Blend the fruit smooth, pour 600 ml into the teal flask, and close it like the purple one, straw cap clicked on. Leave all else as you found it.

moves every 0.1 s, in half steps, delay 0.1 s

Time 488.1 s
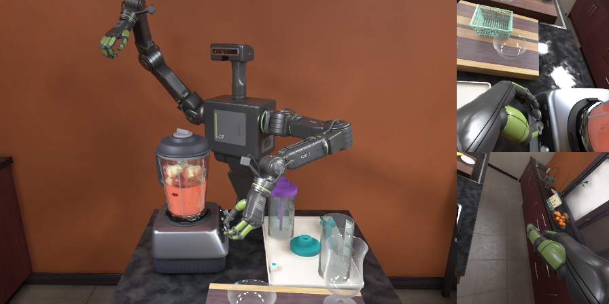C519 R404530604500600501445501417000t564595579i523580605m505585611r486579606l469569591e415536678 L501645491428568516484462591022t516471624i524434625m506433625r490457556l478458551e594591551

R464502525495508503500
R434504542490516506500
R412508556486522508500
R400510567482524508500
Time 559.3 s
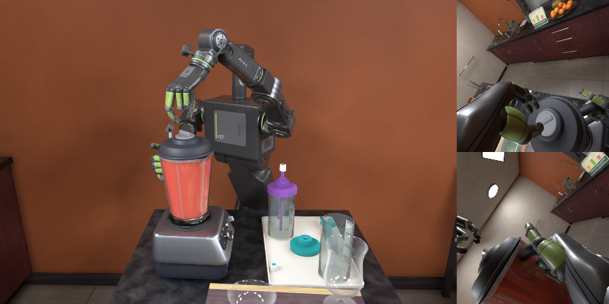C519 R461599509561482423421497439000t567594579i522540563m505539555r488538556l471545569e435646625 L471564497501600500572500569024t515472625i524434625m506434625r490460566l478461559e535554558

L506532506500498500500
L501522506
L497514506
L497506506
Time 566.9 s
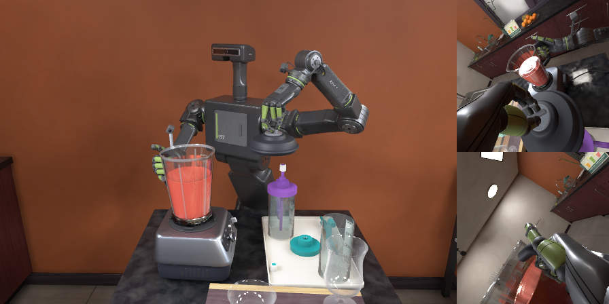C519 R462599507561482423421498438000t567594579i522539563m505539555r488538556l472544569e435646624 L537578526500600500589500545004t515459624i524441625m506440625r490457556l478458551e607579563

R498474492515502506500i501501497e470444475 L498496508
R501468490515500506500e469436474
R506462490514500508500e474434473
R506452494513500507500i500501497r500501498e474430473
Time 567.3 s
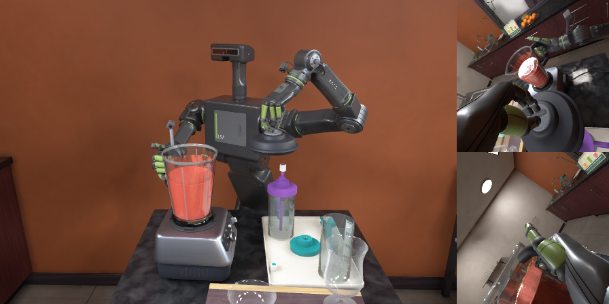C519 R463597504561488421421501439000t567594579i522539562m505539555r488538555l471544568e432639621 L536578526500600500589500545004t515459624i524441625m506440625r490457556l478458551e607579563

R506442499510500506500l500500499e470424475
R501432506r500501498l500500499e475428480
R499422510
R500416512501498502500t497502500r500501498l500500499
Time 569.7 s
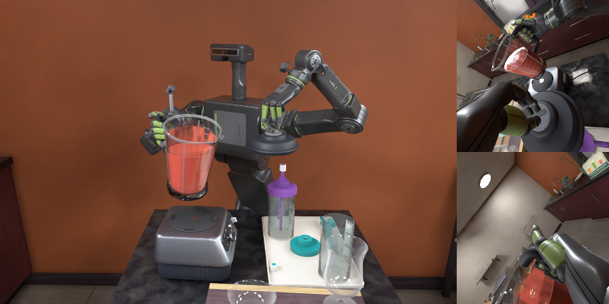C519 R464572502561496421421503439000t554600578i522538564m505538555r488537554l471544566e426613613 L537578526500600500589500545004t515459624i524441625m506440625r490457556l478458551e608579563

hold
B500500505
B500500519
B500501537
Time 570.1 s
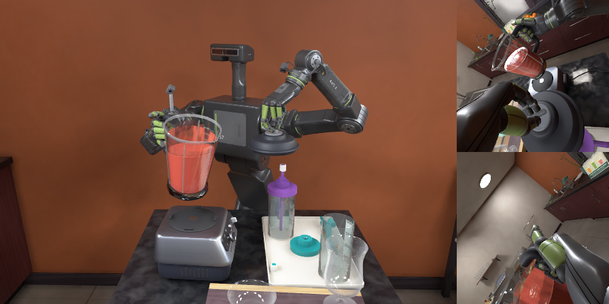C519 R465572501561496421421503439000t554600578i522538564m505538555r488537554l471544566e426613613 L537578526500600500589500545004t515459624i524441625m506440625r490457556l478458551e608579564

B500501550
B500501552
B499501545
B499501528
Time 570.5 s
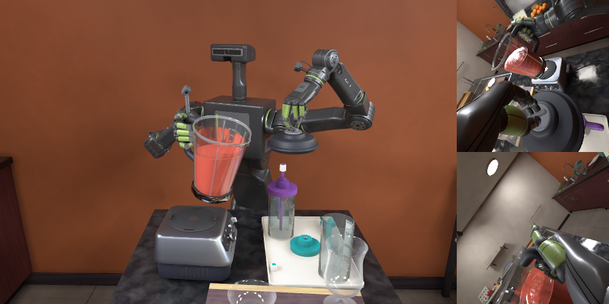C519 R487572496571496430430503429000t554600578i522538564m505538555r488537554l471544566e433613601 L555578529500600500582500557004t515459624i524441625m506440625r490457556l478458551e620579577

Rr500501498l500500499 B500500510
B500499501
B500499501
Rl500500499 B500500504
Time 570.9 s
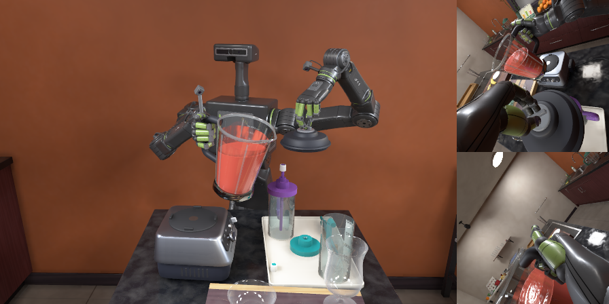C519 R496571495575495434434503425000t554600578i522538564m505538555r488537553l471544565e436613597 L562578532500600500579500561004t515459624i524441625m506440625r490457556l478458551e624579582

B500500506
B500501508
B500501510
B500501511
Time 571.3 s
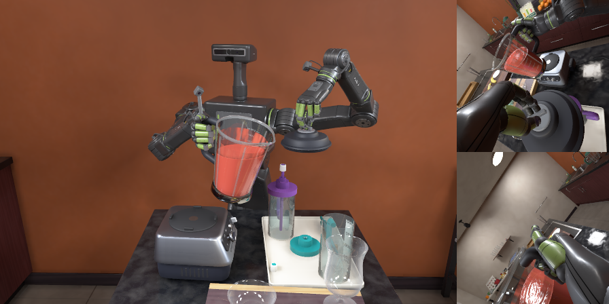C519 R498572494576496435435503424000t554600578i522538564m505538555r488537553l471544565e437613596 L564578532500600500578500562004t515459624i524441625m506440625r490457556l478458551e626579584

B500500512
B500500513
B500500514
B500500515
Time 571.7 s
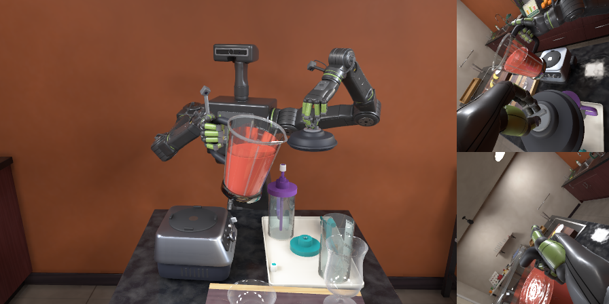C519 R504572494578496438438503422000t554600578i522538564m505538555r488537553l472544565e440613593 L569578534500600500576500565004t515459624i524441625m506440625r490457556l478458551e629579588

B500500516
B500500517
B500500517
B500500518
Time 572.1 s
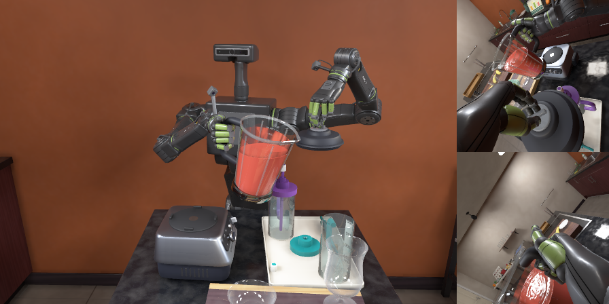C519 R512572493581496442442503419000t554600578i522538564m505538555r488537553l472544565e443613589 L575578537500600500573500569004t515459624i524441625m506440625r490457556l478458551e632579594

B500501518
B500501517
B500500517
B500500517
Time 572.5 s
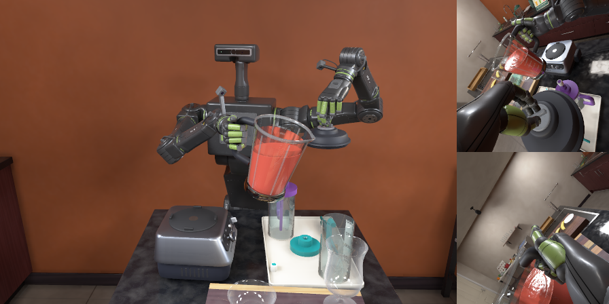C519 R521572493584496446446503416000t554600578i522538564m505538555r488537553l472544565e447613585 L581578540500600500569500572004t515459624i524441625m506440625r490457556l478458551e636579600

B500500516
B500500515
R497488506499500494500 B500500515
B500500514
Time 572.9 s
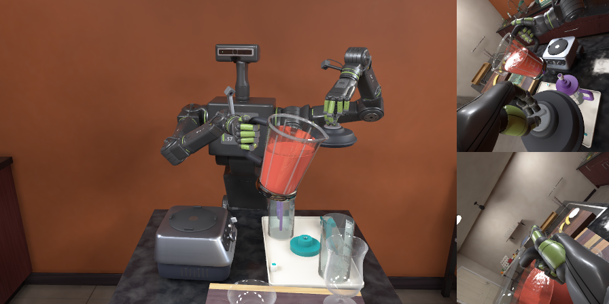C519 R530572494587496450450503413000t554600578i522538564m505538555r488537553l472544565e451613582 L587578544500600500565500576004t515459624i524441625m506440625r490457556l478458551e638579606

B500500512
B500501511
B500501510
B500500508
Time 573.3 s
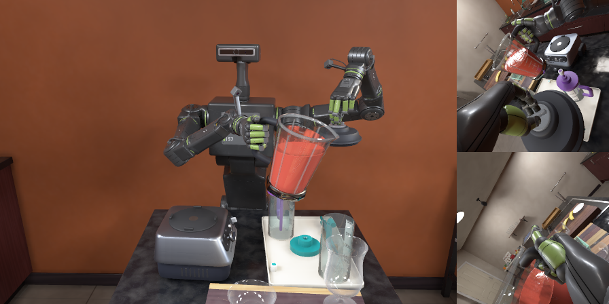C519 R536572494588496453454503411000t554600578i522538564m505538555r488537553l472544565e454613579 L592578547500600500562500578004t515459624i524441625m506440625r490457556l478458551e640579611

B500500507
B500500505
R495486507 B500500504
hold
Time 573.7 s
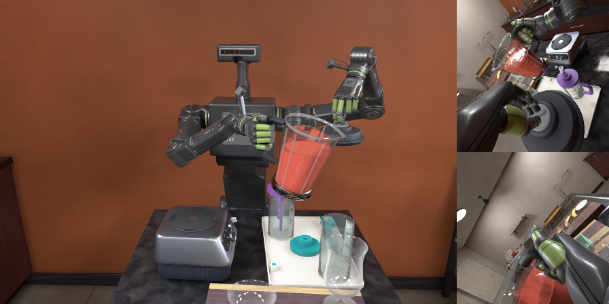C519 R540572495589496455456503410000t554600578i522538564m505538555r488537553l472544565e456613578 L595578548500600500561500580004t515459624i524441625m506440625r490457556l478458551e641579613

hold
B500500501
hold
B500500503
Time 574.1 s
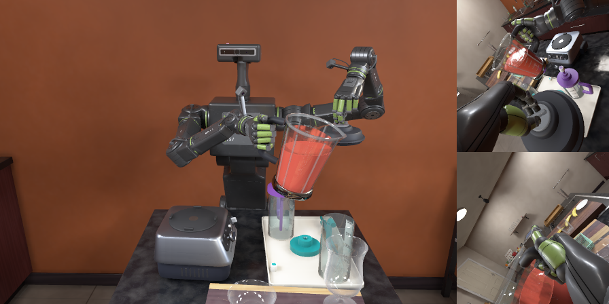C519 R540572495590496456456503410000t554600578i522538564m505538555r488537553l472544565e456613578 L595578549500600500560500580004t515459624i524441625m506440625r490457556l478458551e642579614

B500500504
B500500505
B500500506
B500500506
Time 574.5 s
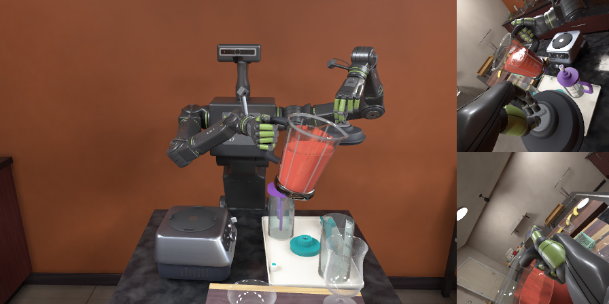C519 R542572495590496457457503410000t554600578i522538564m505538555r488537553l472544565e457613577 L596578549500600500559500580004t515459624i524441625m506440625r490457556l478458551e642579615

B500500507
B499500507
B499500508
B500500508
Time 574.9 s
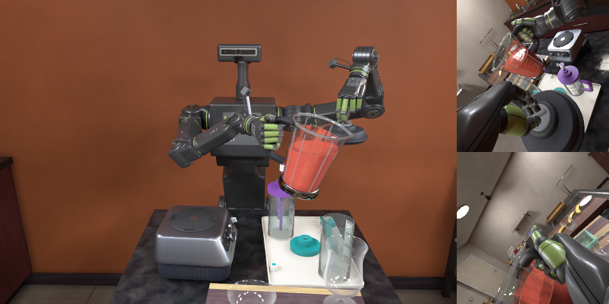C519 R546572496591496459459503409000t554600578i522538564m505538555r488537553l472544565e459613576 L598578551500600500558500582004t515459624i524441625m506440625r490457556l478458551e643579618

B500500509
B500501509
B500501509
B500500508
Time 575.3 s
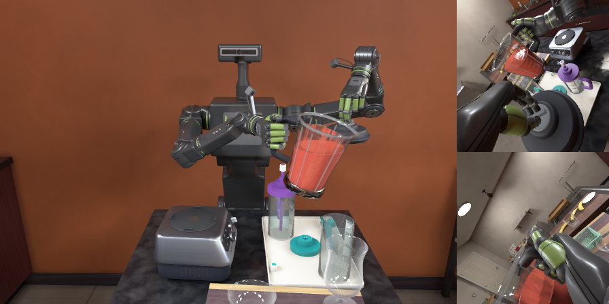C519 R550572497592496461461503408000t554600578i522538564m505538555r488537553l472544565e461613575 L601578554500600500556500583004t515459624i524441625m506440625r490457556l478458551e644579622

B500500508
B500500508
B500500507
B500500507
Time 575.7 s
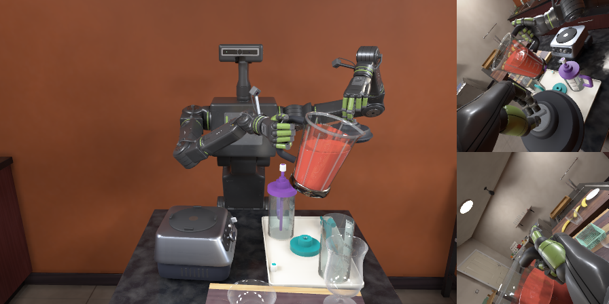C519 R554572498593496463464503407000t554600578i522538564m505538555r488537553l472544565e464613573 L604578556500600500553500585004t515459624i524441625m506440625r490457556l478458551e645579625

B500500506
B500500505
B500500504
B500500504
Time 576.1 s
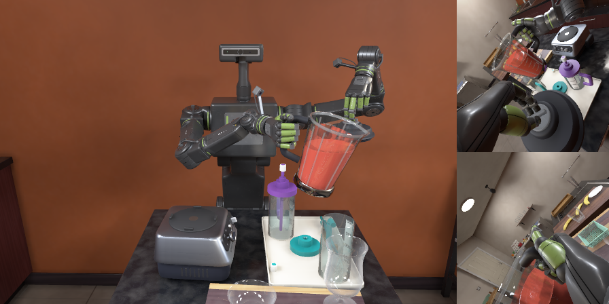C519 R557572498594496465465503406000t554600578i522538564m505538555r488537553l472544565e465613572 L606578557500600500552500585004t515459624i524441625m506440625r490457556l478458551e646579627

B500500503
Lt502484494m500507497
hold
hold
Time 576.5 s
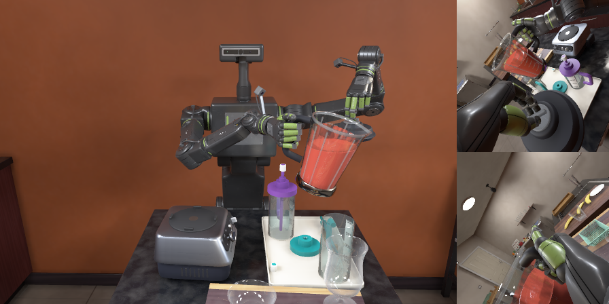C519 R559572499594496466466503406000t554600578i522538564m505538555r488537553l472544565e466613572 L607578558500600500551500586004t515459624i524441625m506440625r490457556l478458551e646579628

R488492502498502497500 L496506500496496500500
R477492499499504498500 L497520495494492501500
R459494493498506501500 L499538489490484503500
R444492490495508503500 L498556480484478504500
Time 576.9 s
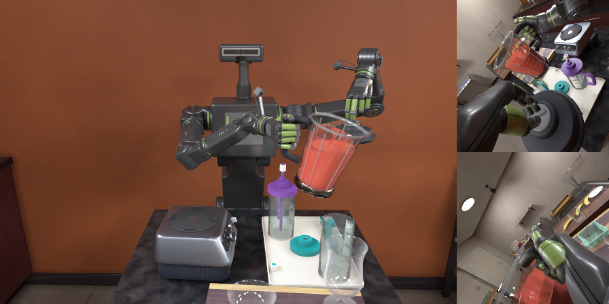C519 R557573498593497465465503407000t554600578i522538564m505538555r488537553l472543565e465613572 L607580557500600498549502587004t515459624i524441625m506440625r490457556l478458551e647581629

R432500485493512504500 L498574471480472505500
R429508484493512504500e458504503 L499586466475466505500
R439520486495510503500e462510505 L500594463473464506500
R454534491495508503500e475528509 L498594464473466506500
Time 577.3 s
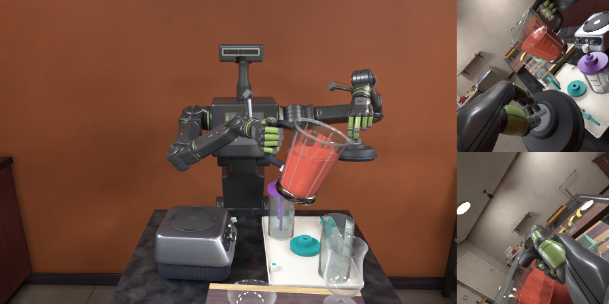C519 R544576494590501457457497410000t554600578i522538564m505538555r488537553l472543565e456615572 L607597549499599484529516594004t515459624i524441625m506440625r490457556l478458551e650591637

R471550498e489544513 L501594465473466506500
R484564500499502498500 L501592465473466506500
R489570501498502497500 L500580470477468504500
R492570502498502497500r500501498l500500499 L498566476481474504500
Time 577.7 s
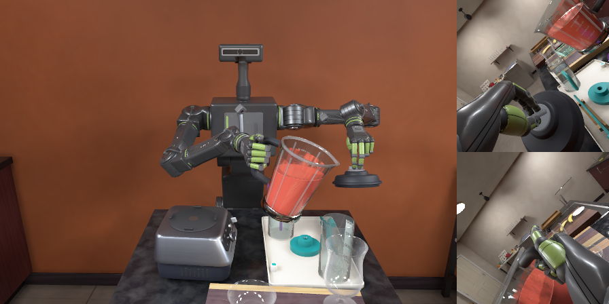C519 R536589491588504454454494412000t554600578i522538564m505538555r488537553l472543565e450623575 L608618540502594465504535594004t515459624i524441625m506440625r490457556l478458551e651597642

R493560504499500498500e500538516 L495544482486482503500
R494546506498500501500e499522510 L495526491489490501500
R496528505500500504500e500508504 L497508499494494501500
R498512505503500510500e503494496
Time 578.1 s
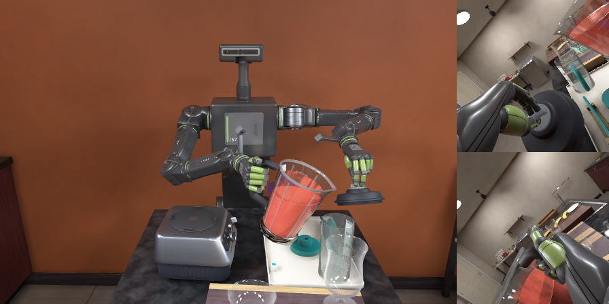C519 R535605491588506453453493412000t554600578i522538563m505538555r488537553l472543565e450633579 L608630535505590456490545589004t515459624i524441625m506440625r490457556l478458551e651597640

R500492504503500510500l500500499e501480490
R500486504503500510500 L500494504499500498500
R500482504501500506500 L499494503
R497484504502500503500 L497496504
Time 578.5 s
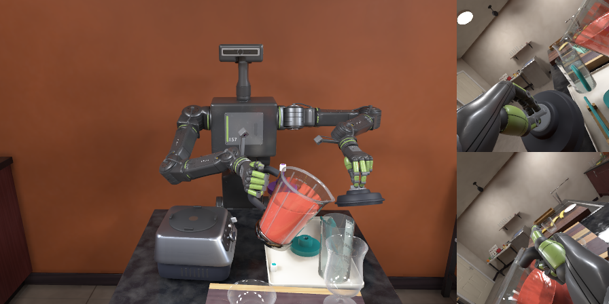C519 R536608491587515453454491412000t554600578i522538563m505538555r488537553l472543565e449630578 L608630535506589455489545588004t515460624i524441625m506440625r490457556l478458551e651598640

R496486505501500502500
hold
hold
hold
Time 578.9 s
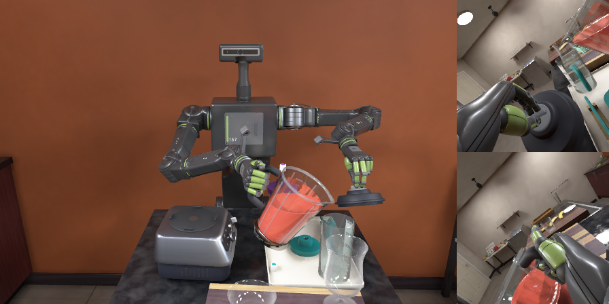C519 R536608490586518453454491412000t554600578i522538563m505538555r488537553l472543565e448628578 L608630534506589455489545588004t515460624i524441625m506440625r490457556l478458551e651597639

hold
hold
R498486505
R500486504 L500496504
